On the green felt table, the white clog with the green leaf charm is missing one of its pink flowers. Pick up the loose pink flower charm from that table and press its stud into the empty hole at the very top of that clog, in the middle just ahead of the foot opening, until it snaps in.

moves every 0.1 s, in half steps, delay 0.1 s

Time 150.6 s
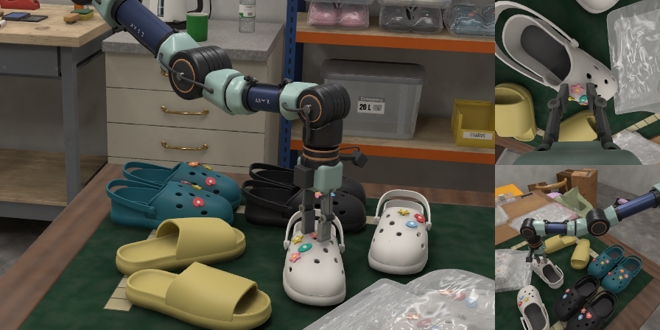C519 R535652593500600500560500420036e479594645

R496444503
R494434506
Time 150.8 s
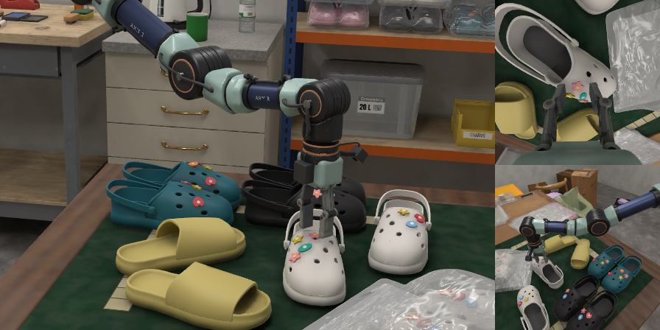C519 R535649593500600500560500420046e479594645

R491432508
R490436510
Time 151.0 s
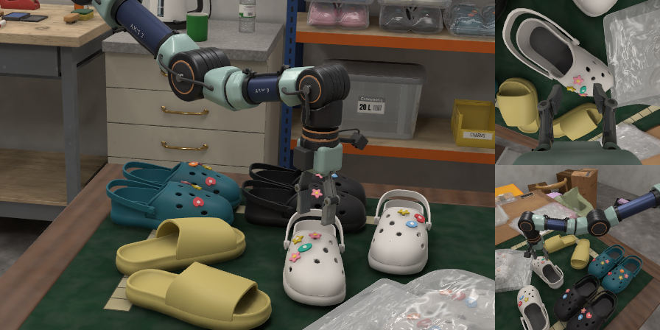C519 R534641593501600499560499420054e479595645

R491450508498500499500
R493470508496500495500
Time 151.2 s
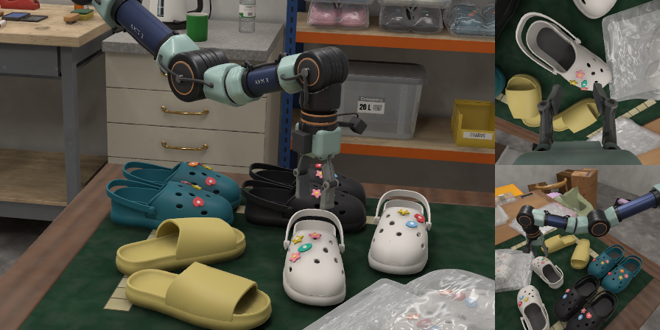C519 R533635594501600499560499420054e479595646

R495486504
hold
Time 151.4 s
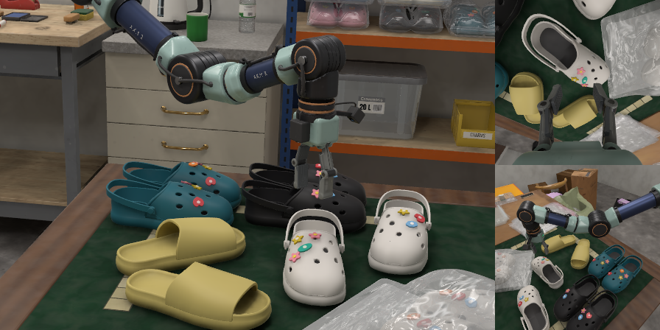C519 R532632595503600497560496420054e478598647

R500498500500500500500
R500500500
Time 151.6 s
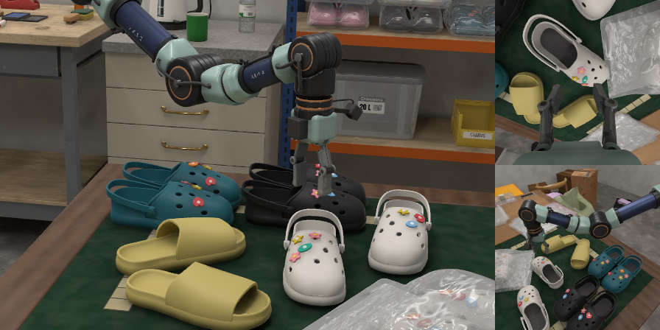C519 R532631595503600497560496420054e478598646

hold
hold
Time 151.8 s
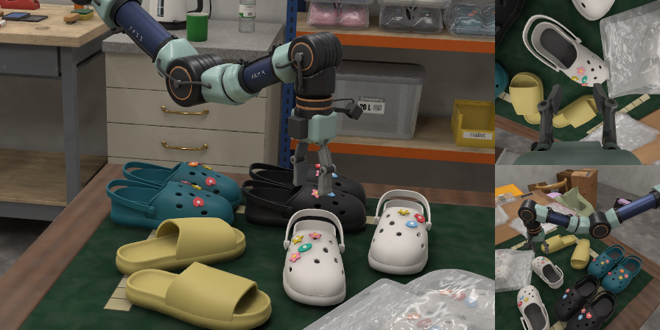C519 R532631595503600497560496420054e478598647

hold
hold
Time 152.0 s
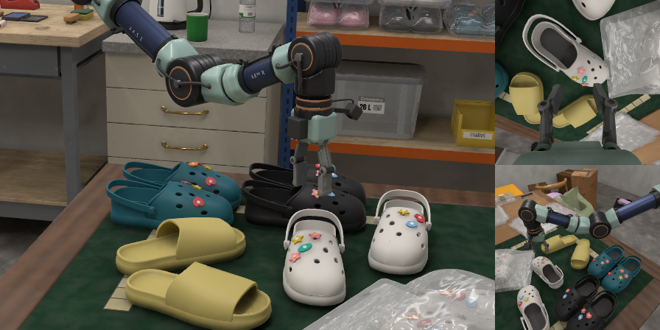C519 R532631595503600497560496420054e478598646

hold
hold
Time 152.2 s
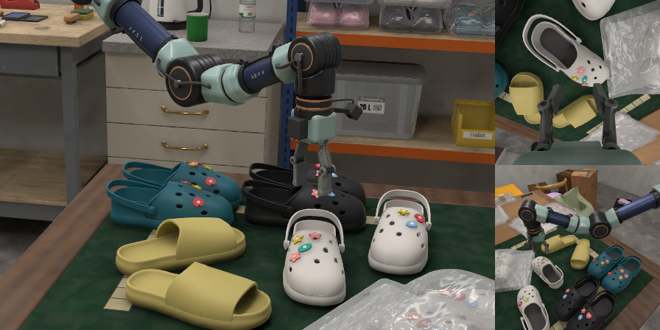C519 R532631595503600497560496420054e478598646

hold
hold
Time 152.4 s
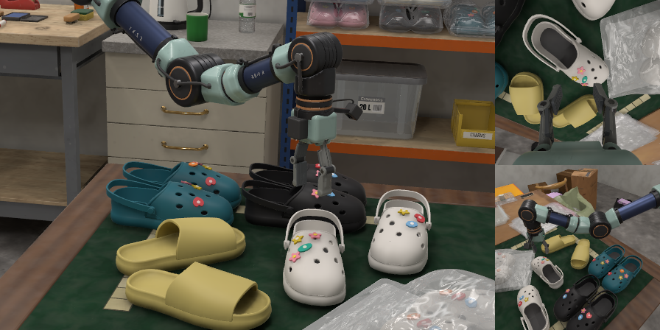C519 R532631595503600497560496420054e478598646

hold
hold
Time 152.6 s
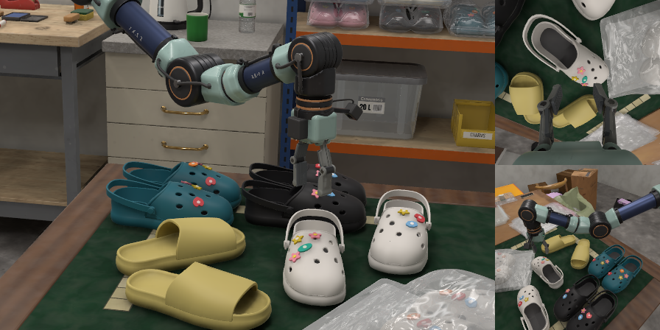C519 R532631595503600497560496420054e478598646

done
